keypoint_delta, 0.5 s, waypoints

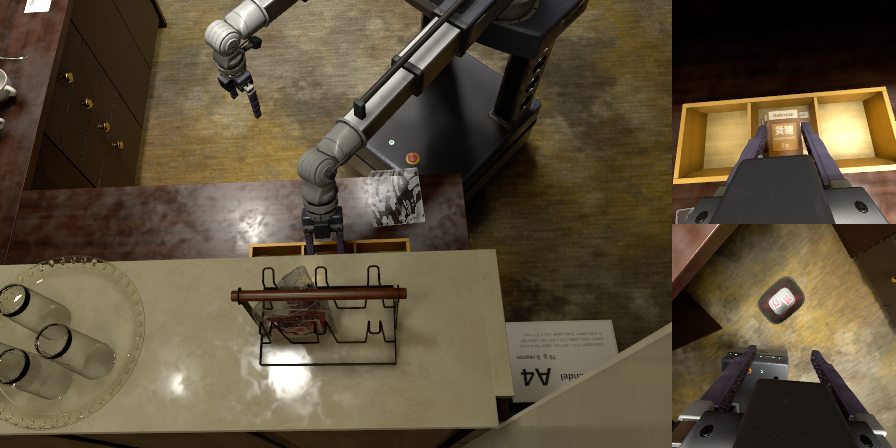R -318 1227 906, 0 100 0, -71 0 70, 80. L -104 1196 452, 1 87 -50, -100 0 -2, 49. Camera 2046, -6 91 41, 100 7 0

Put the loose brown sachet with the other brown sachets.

R500555501 L500554499505503502496502503
